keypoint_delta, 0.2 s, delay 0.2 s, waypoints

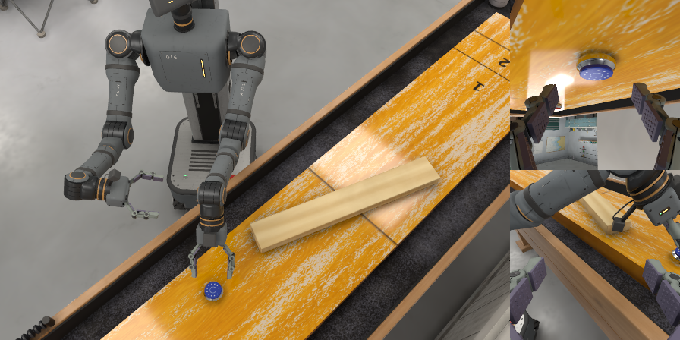R -291 1080 572, 96 27 -1, -1 0 -100, 106. L -141 1155 370, -3 72 -69, 100 0 -5, 85. Camera 1216, -2 85 52, 100 2 0

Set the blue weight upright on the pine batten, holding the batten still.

R500500499500500501500501501 L499511492502500499502502500
